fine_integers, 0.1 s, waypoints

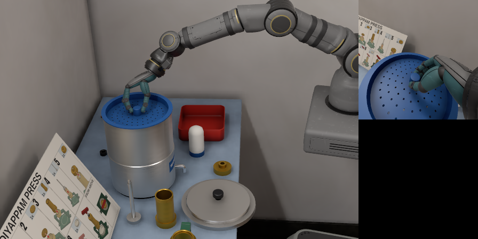R 651 266 997, -12 49 -87, 97 25 0, 20, tips 13 22 104, 18 54 105, 4 54 105. Base. Camera 90 1483 1780, 28 -80 -53, -95 -31 -5
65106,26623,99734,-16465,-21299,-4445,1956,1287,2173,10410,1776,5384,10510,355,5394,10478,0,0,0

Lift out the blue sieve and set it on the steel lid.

65159,26640,99793,-16463,-21305,-4500,332,1388,3462,10107,1684,4604,10321,355,5008,10396,0,0,0
